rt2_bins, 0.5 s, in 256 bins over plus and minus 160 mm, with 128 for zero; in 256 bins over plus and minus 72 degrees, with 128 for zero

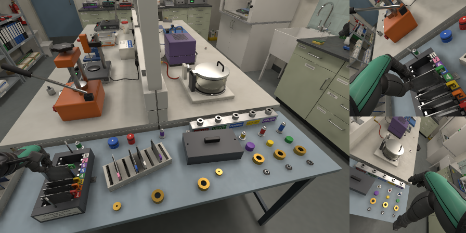R 428 -415 548, 0 0 -100, 100 0 0, 96, tips 15 -12 123, 21 106 124, 4 106 125, -13 107 122, -28 104 102. L 412 424 145, 7 -2 -100, -97 -23 -6, 0, tips 15 -41 124, 24 -51 126, 6 -53 125, -11 -42 56, -22 -42 51. Base. Head -2 41. Camera 85 -3 649, 75 -3 -66, -4 -100 0

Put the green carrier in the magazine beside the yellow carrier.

0 128 128 128 128 128 128 0 128 128 128 128 128 128 128 128 128 128 128 128 128 128 128 128 127 98 128 128 131 254 129 129 129 127 129 127 128 128 128 128 127 128 128 128 128 128 128 128 128 128
